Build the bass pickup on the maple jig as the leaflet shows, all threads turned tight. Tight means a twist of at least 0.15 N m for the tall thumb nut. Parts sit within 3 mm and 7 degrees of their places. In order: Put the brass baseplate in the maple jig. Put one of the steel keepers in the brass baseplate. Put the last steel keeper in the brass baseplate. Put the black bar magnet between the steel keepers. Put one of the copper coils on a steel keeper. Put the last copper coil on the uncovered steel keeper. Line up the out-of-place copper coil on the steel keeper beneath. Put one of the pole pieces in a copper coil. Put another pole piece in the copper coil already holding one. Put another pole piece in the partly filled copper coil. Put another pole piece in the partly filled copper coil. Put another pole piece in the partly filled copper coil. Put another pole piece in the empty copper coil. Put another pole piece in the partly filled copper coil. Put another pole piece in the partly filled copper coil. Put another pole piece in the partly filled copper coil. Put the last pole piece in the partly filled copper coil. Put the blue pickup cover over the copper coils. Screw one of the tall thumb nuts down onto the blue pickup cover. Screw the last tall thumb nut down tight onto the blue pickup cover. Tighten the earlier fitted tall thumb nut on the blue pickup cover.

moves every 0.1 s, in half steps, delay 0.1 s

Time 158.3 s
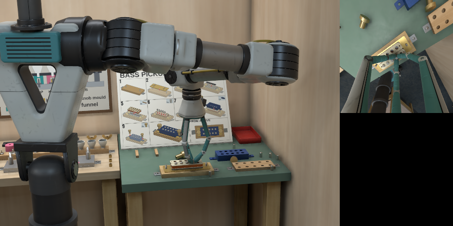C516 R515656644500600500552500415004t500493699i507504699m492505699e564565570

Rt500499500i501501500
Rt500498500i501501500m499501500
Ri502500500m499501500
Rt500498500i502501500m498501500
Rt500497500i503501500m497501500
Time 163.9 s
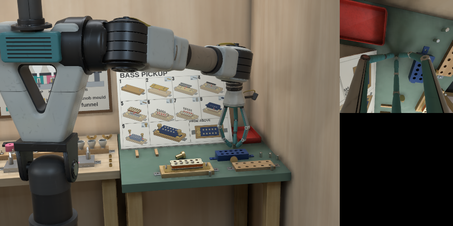C516 R555663700501600499477500403015t500486699i512507699m488507699e541572610

hold
Rt500504500i497498500m503498500
Rt500503499i496498498m504497498
Rt500506498i491495497m508495497
hold
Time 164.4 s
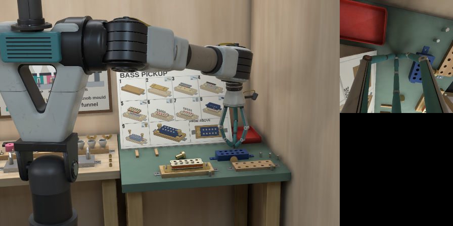C516 R555663700501600499477500403006t500490699i508504699m492505699e541572610

Rt500506498m508496497
Ri493496497
hold
hold
hold
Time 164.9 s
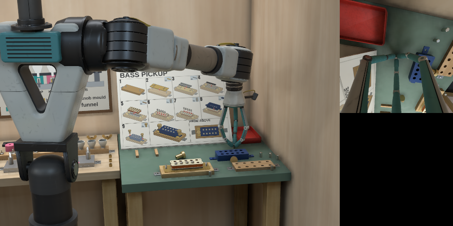C516 R555663700501600499477500403005t500490699i507504699m492505699e541572610

R497478496t500509497i489493495m512492495
R497458494t500512495i485491493m515490493
R492430487500496500500m516490493
R481414473500492500500
R464420448500482500500t500511496
R448436420500472500500e561470425
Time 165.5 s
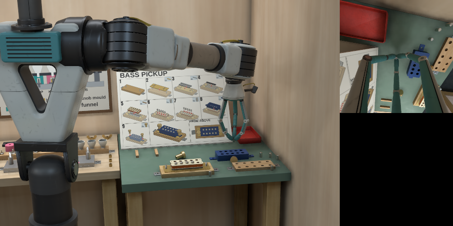C516 R553651697501600500481500402004t500491698i507504699m493505699e547567605

R434460400500466500500
R426478390498460502500
R423492382498458502500
R422496380498458502500
R422498380498458502500
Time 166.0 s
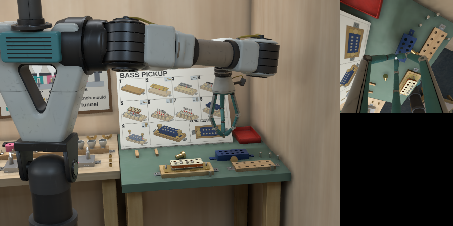C516 R541647678501600500504500400004t500491698i507504699m493505699e559564586

R421498383498458502500
R423500384498458500500
R426500388498460500500
R431506395498464500500
R440510408498468502500
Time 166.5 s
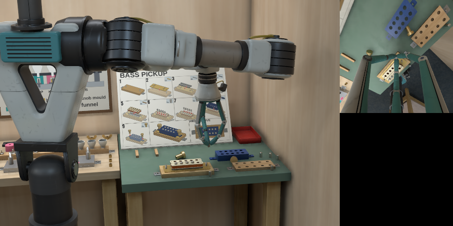C516 R526647655501600501533500405004t500491698i507504699m493505699e564562571

R455520433498476502500
R469526457
R484522479498492500500
R492514489
hold
